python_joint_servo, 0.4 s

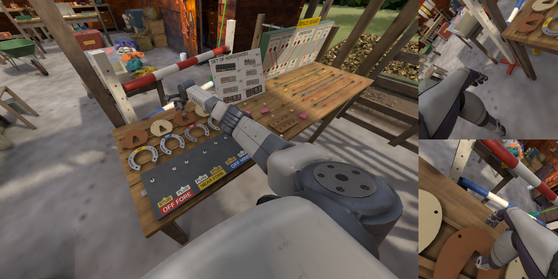R joints 67 20 -47 35 45 -53 8, 799 -288 892, 0 0 -100, 100 1 0, 74, tips 15 2 124, 24 91 126, 6 91 125, -10 40 66, -21 39 60. L joints 71 81 -64 106 86 -60 4, 530 400 1046, 0 0 -100, -94 34 0, 96, tips 15 12 123, 21 -106 124, 4 -106 125, -13 -107 122, -28 -104 102. Torso joints 714. Base. Camera 115 -44 1423, 55 -37 -75, -55 -83 0
right.servo_j([1.170, 0.345, -0.826, 0.608, 0.791, -0.926, 0.138])
right.gripper.move(0.074)
right.move_thumb(0.015, 0.002, 0.124)
right.move_index(0.024, 0.091, 0.126)
right.move_middle(0.006, 0.091, 0.125)
right.move_ring(-0.010, 0.040, 0.066)
right.move_little(-0.021, 0.039, 0.060)
left.servo_j([1.242, 1.422, -1.126, 1.847, 1.509, -1.052, 0.074])
left.gripper.move(0.096)
left.move_thumb(0.015, 0.012, 0.123)
left.move_index(0.021, -0.106, 0.124)
left.move_middle(0.004, -0.106, 0.125)
left.move_ring(-0.013, -0.107, 0.122)
left.move_little(-0.028, -0.104, 0.102)
torso.move(0.714)
base.move(0.000, 0.000, 0.000)

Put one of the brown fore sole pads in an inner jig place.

right.servo_j([1.161, 0.331, -0.824, 0.577, 0.791, -0.899, 0.125])
right.move_index(0.024, 0.092, 0.125)
right.move_middle(0.006, 0.092, 0.125)
